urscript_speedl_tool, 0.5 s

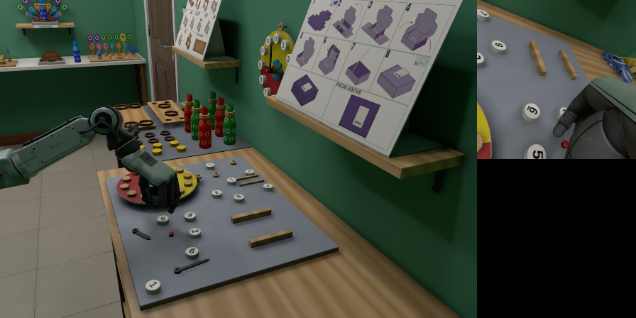R -198 537 869, 0 100 0, 94 0 -33, 24, tips 20 26 148, 20 86 150, 8 52 90, -13 48 79. Base. Camera 610, 1 42 91, 100 -2 0

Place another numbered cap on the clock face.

speedl(in_tool([0.010, -0.001, 0.068, 0.00, 0.00, 0.02]), a=5)
rq_move(214)
set_thumb([0.000, 0.008, 0.000])
set_index([0.000, -0.007, 0.000])
set_middle([0.000, 0.000, 0.000])
set_ring([0.000, 0.000, 0.000])
set_base([0.000, 0.000, 0.000])
